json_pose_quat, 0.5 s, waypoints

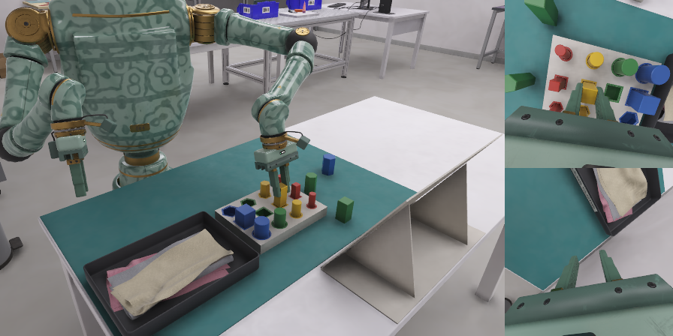R 496 -158 906, 34 0 -94, 94 0 34, 39. L 536 315 828, 24 9 -97, 36 -93 0, 23. Base. Camera 1296 -50 1367, -82 30 -49, 34 94 1
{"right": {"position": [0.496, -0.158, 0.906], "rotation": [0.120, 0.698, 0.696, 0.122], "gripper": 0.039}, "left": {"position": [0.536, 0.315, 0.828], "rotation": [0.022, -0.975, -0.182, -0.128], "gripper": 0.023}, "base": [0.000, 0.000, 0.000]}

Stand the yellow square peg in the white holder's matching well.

{"right": {"position": [0.495, -0.158, 0.907], "rotation": [0.118, 0.698, 0.696, 0.119]}, "left": {"position": [0.536, 0.315, 0.824], "rotation": [0.021, -0.976, -0.179, -0.126], "gripper": 0.000}, "base": [0.000, 0.000, -0.001]}
